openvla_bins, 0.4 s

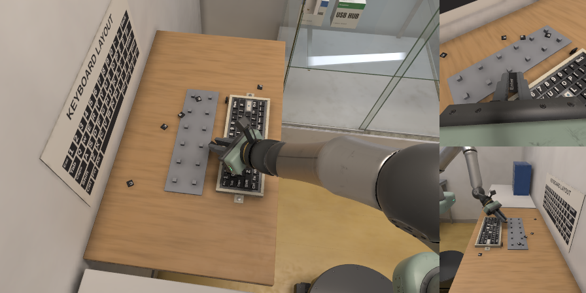R -8 -4 862, -64 -15 75, 62 -68 39, 15. Base. Camera 1652, -1 -49 -87

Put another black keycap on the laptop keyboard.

149 99 145 129 156 179 0 128 128 128
